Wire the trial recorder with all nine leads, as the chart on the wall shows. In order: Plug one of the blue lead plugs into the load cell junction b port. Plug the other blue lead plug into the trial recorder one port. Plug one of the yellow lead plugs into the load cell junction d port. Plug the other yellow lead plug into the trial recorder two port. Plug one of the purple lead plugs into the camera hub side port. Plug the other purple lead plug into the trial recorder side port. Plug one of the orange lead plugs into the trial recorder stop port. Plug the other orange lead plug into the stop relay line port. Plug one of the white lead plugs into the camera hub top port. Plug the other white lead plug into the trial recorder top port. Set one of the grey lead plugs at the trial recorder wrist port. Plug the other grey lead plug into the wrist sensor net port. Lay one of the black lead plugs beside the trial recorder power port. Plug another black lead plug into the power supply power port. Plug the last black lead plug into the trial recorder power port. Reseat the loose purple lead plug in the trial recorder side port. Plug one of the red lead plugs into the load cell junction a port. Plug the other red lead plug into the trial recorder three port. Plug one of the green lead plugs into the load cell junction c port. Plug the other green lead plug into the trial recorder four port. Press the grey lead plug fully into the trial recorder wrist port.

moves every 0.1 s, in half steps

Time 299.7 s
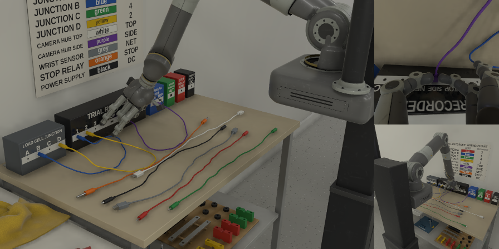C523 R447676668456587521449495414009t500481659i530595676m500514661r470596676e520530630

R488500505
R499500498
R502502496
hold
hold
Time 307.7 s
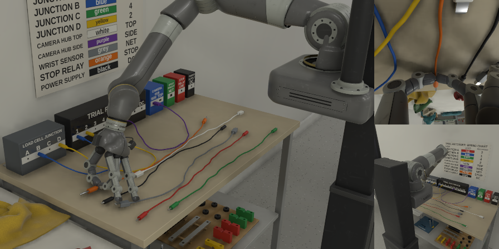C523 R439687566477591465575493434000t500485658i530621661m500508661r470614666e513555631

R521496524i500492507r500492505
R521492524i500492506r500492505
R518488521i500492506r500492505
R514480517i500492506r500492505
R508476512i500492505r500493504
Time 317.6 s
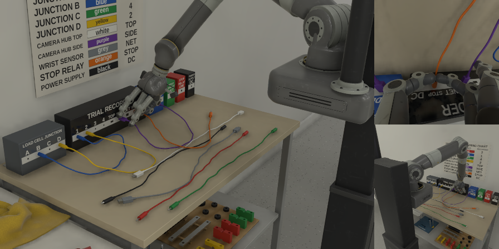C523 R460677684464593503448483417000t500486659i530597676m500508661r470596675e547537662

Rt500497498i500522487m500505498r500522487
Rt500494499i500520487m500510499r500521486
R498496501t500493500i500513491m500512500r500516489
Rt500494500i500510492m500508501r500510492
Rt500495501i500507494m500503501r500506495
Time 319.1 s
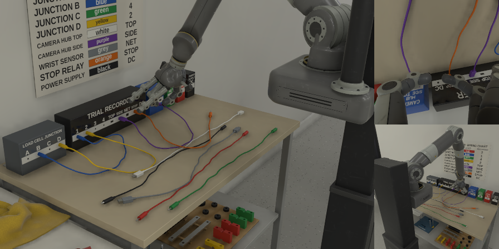C523 R480667687466593516427485434022t500477658i530624657m500521660r470624657e548519653

R600498533507550496500
R598502534507550496500
R598508537509550495500
R598514540508550493500
R596518538508548493500
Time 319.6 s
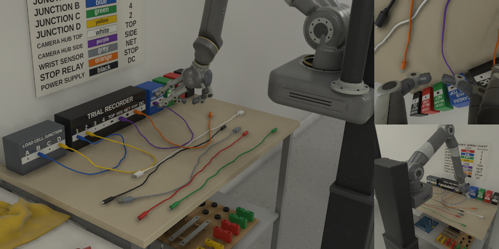C523 R507669697481592535404490474022t500476658i530624657m500522660r470624657e537514638

R592524536506548492500
R585530535506546492500
R568534526505536493500
R541532517503520495500
R519522510503508497500
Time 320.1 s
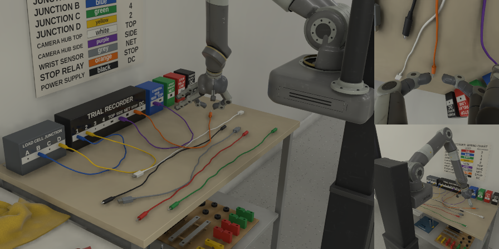C523 R525676705497591542400495505022t500476658i530624657m500522660r470624657e528522635

R507510502502502499500
hold
hold
hold
hold
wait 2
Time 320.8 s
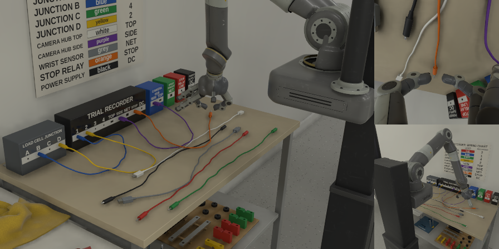C523 R526677705498591542400495505022t500476658i530624657m500522660r470624657e527524635

R498514504500502500500
R499528508
R499540508e496536522
R499546508
R501536504
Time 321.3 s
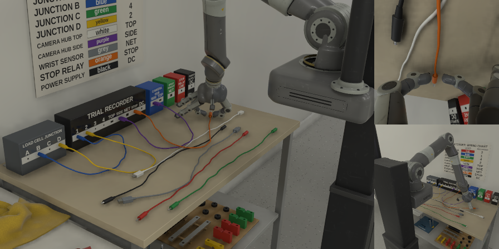C523 R526686707498591542400495506022t500476658i530624657m500522660r470624657e525531639

R500522500
R500510500501502502500
hold
hold
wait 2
Rt500505501m500495499
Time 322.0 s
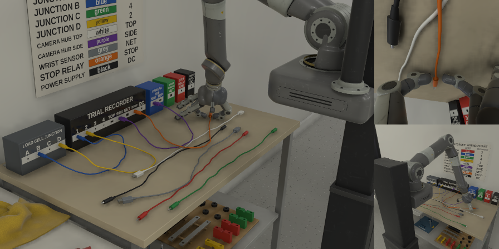C523 R526687707498590543400495507021t500477657i530625656m500522660r470624657e525534640

hold
Rm500495500
Rt500503501m500495500
Rt500502501m500495500
Rt500502501m500495500
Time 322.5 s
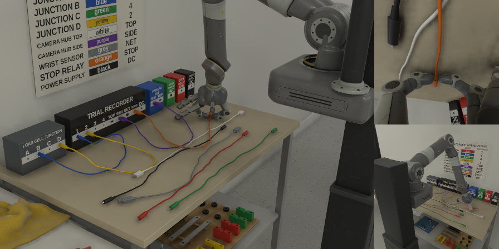C523 R526687707498591542400495507008t500482657i530625656m500514660r470624657e525534640

Rt500503501m500495500
Rt500503501m500495500
Rt500503501m500495500
Rt500503501m500495500
R497504500t500499500m500498499
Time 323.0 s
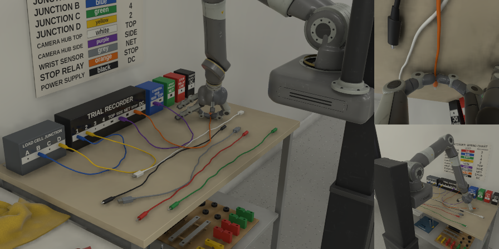C523 R526687707498591542400495507000t500485657i530625656m500509661r470624657e525534640

R497502500t500502499i500495504m500495497r500496503
R497500497t500504498i500493506m500492495r500493506
R498498491i500493506r500492506
R500498484i500492506r500492506
R499498477i500492506r500492506
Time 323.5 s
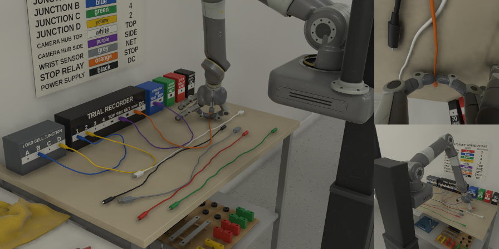C523 R525687705498590543400494508000t500485658i530621660m500508660r470616664e524533639

R498496470i500492506r500492505
R495494467i500492506r500492505
R498490470i500492506r500492505
R498482476i500492505r500492505
R500478484i500492505r500492504
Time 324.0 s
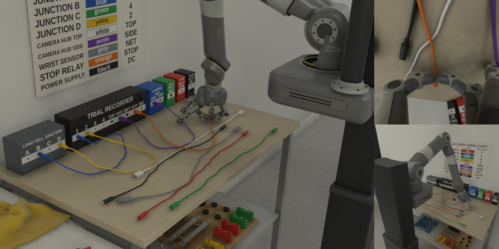C523 R525684698498590543400494507000t500485658i530611668m500508660r470604671e522530633

R498476494i500492505m500493496r500491504
R500482497t500503499i500492505m500496498r500496502
Rt500502499i500496502r500503499
Ri500502499r500508496
Ri500505497r500509496
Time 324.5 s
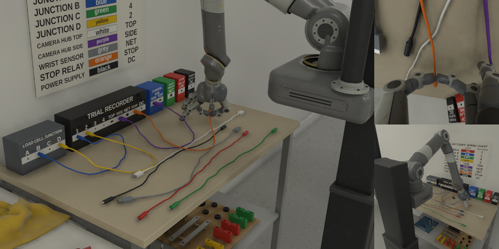C523 R524681697498590543400495507000t500485658i530602673m500508661r470601673e523526631

Ri500506497r500507496
hold
Ri500503498r500502498
hold
hold
R501486504500496500500t500504498i500499500m500493496r500499501
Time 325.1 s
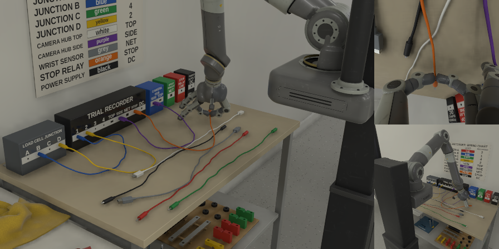C523 R524680697498590543400495507000t500485658i530608669m500508661r470609669e522526631

R501472510498490501500i500494503r500495503
R502466524497474503500t500505497i500492505m500492495r500493504
R504466539497460505500t500506497i500493504m500490494r500492504
R504472547495458507500t500507496i500493504m500489493r500493504
R502480546495460507500i500494503m500488493r500494503
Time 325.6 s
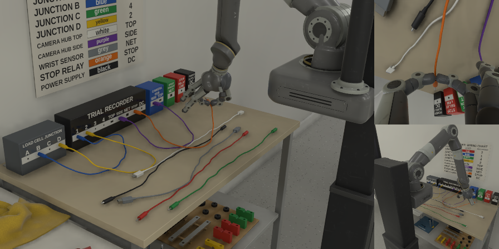C523 R525672705483591537403492478000t500485658i530599674m500508661r470599674e540517644

R500486543497462505500t500508495m500486491r500495503
R499492538495468504500t500509495i500497501m500485491
R500496534495472504500
R500498534495472504500
R499500535495474504500r500499500
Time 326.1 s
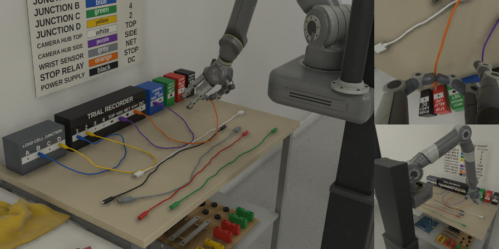C523 R524671715472592528414488451000t500485658i530595676m500508661r470595676e566517661

R497500537497474503500
R495502536497474503500
R494502539498476504500
R496502541497476505500
R488506547495472504500e604590537
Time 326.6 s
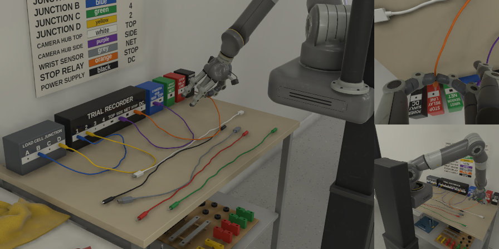C523 R522672725465592518428485432000t500485658i530595676m500508661r470594676e596530675

R481512561494466502500e577610534
R474518565494468502500e543614529
R472520556497482503500
R470520542500494503500
R471516525
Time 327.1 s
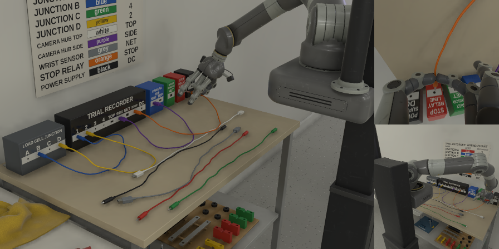C523 R515676740461592507442481421000t500485658i530595676m500508661r470594676e604555681

R481512514503500500500i500499500m500486491
Rt500506497i500499501m500490494r500499501
Rt500505497m500492495
hold
hold
hold
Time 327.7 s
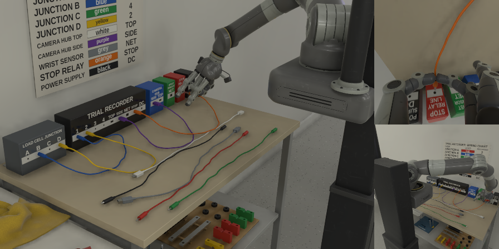C523 R513677741461592508442482420000t500485658i530594677m500508661r470594677e601557682

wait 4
R495498504
R491496508499500498500
R488496510
R488498508499500498500
R492498507
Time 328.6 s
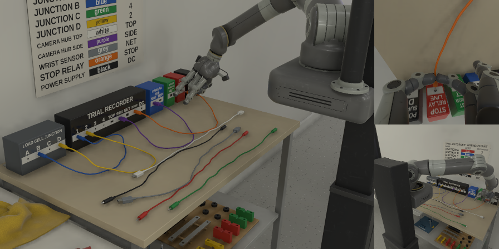C523 R511677743462592507442482421000t500485658i530594677m500508661r470594677e598559682

R494500502
R497500503
R497502503
R495500504
R493500504
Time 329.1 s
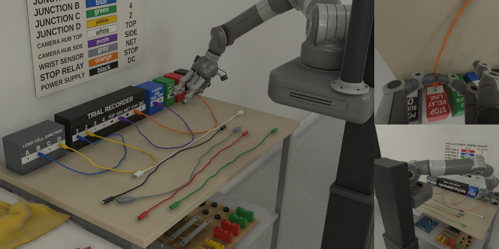C523 R510677744462592507442482420000t500485658i530594677m500508661r470594677e597560682

R493500504
R494500505
R494498505
R493498504i500501499m500491495r500501499
Rt500506497m500490494
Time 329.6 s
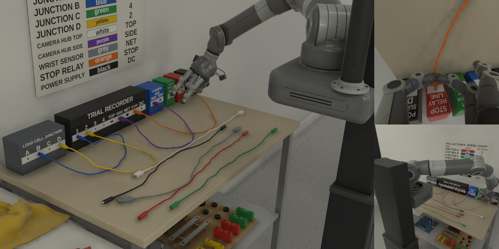C523 R509677745462592507442482421000t500485658i530594677m500508661r470594677e595561682

Rt500507496m500488493
Rt500508496m500487492
Rt500509495m500486491
R494498502502498499500t500511493i500501500m500482488r500501500
R491498505502494499500t500515491m500476483
R490498506500490500500t500516490m500475482
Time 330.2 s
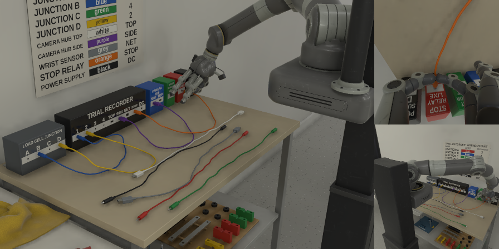C523 R508677745462592507443483419000t500485658i530596676m500508661r470595676e595561682

R490500506i500499500
R490500506t500517490m500474481r500499500
R485498507
R482498510501498502500
R481498511
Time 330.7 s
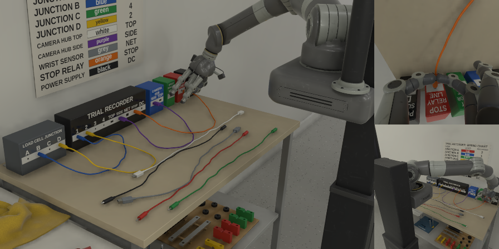C523 R507677746462592505446482418000t500486658i530595676m500509661r470594676e593563682

R479498513501496502500
R478498514
R479498510500496500500
R482496507
R479496510
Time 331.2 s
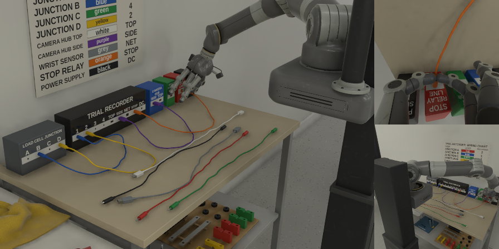C523 R505677748462592504447482417000t500486658i530595676m500509662r470594676e590565682

R476496512
R475494514
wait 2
R473494515
R471494515
R469494516
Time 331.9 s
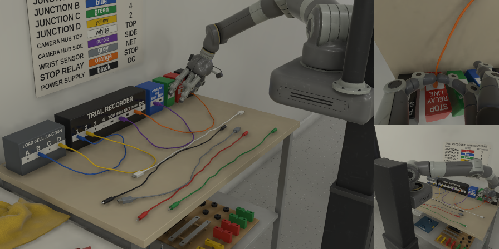C523 R505677748463593504447482417000t500487658i530595676m500509662r470594676e589566682

hold
hold
R484496506
R496496498
R499498496
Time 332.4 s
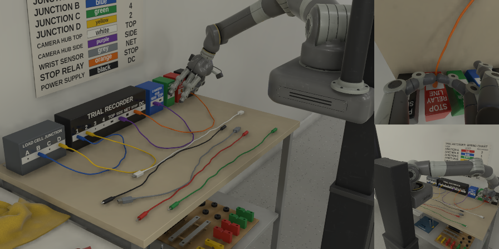C523 R505677748462592505447483417000t500486658i530595676m500509662r470595676e591565682

R499498496
hold
R499498498
hold
hold
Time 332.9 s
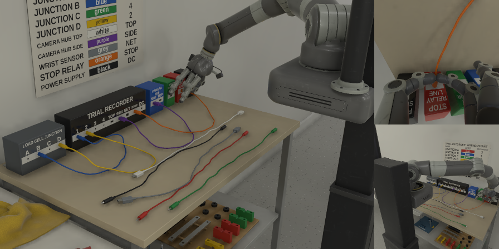C523 R505677747462592504448482417000t500486659i530595676m500508662r470595676e591564682

hold
R499498498t500515490i500503499m500476482r500503499
R497498500t500507494i500513493m500489490r500513493
R494498500t500497499i500524486m500504497r500524486
Rt500493500i500521487m500510498r500521487
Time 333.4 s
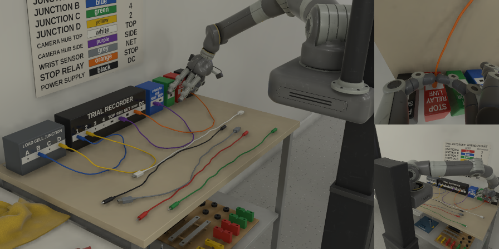C523 R505677747462592504448482417001t500485658i530612667m500509659r470612667e591565682

Rt500493500i500515489m500511500r500515489
Rt500493500i500509492m500508501r500509492
Rm500503501
Rt500496500r500504497
Rt500499500
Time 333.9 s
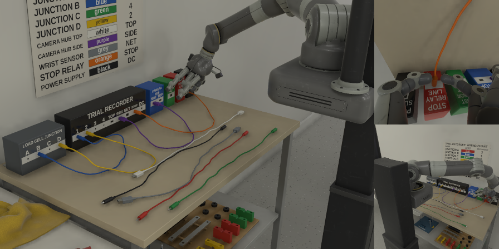C523 R504676747462592504448482416018t500478657i530624657m500519660r470625656e591565682

Rt500501501m500499500
R504494499t500502501
R513482497
R525468489503508500500t500495500m500506500
R540460476503524500500
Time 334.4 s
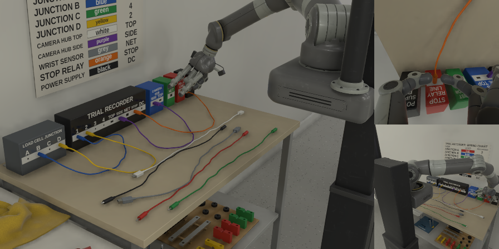C523 R508672746462592508444484419020t500477658i530624657m500521660r470625657e594559682

R548466464504538502500
R548478461504546502500e491384474
R548488464506548500500m500501500e447382464
R546494468504550499500e420394456
R546498468504548499500e399414450
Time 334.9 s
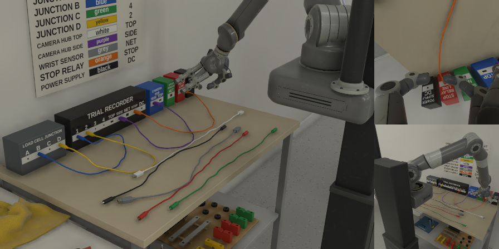C523 R522667737469591528414485451027t500474658i530624657m500524660r470625657e589530674

R545498472506546498500
R540500473506542498500
R537500473505542496500
R540504470505544496500
R540506470506548495500
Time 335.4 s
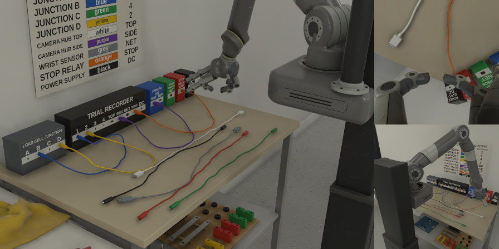C523 R533667730482589541402487485027t500473658i530624657m500524660r470625657e560518659

R543510468505552493500
R546512465505554493500
R549516465505554490500
R546522465505554490500
R541526467503554492500
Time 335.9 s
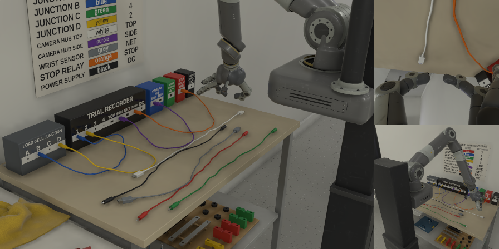C523 R548671721512587547409491539027t500473658i530624657m500524660r470625657e533523642

R538528470503550492500
R529530478502534493500
R515530484500516494500
R506520492499506496500
hold
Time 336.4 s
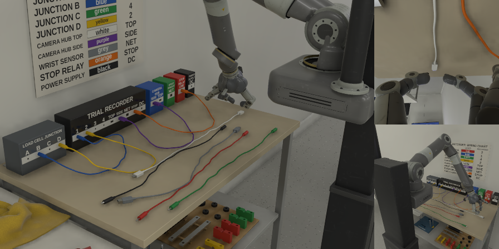C523 R554676717525586544419493559027t500473658i530624657m500524660r470625657e521534634

R500504497
hold
hold
hold
hold
R503514503498500501500
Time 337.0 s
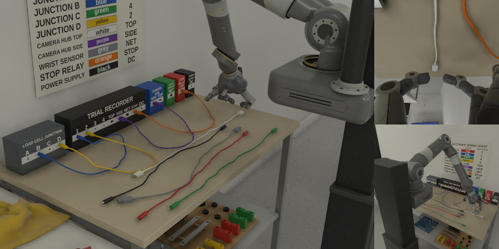C523 R554677717525586544419494558027t500473658i530624657m500524660r470625657e521535634

R505528506
R505540506498498501500
R502544506
R503536503
R500524500
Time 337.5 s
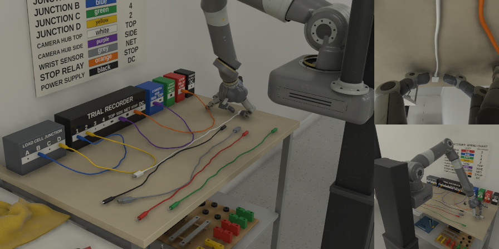C523 R555686718525587543419494558027t500473658i530624657m500524660r470625657e521542639

hold
R499504498i500501500
hold
Rt500499501i500498502
Ri500498502
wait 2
R501504502
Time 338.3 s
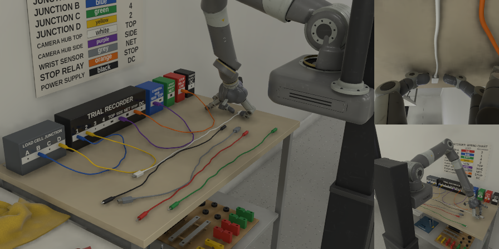C523 R555687718524587544419494558027t500474657i530625656m500524660r470625657e521543640

Rt500503501m500495500
Rt500504501
R501504502t500504501i500499500m500495500
Rt500504501m500495500
Rm500495500
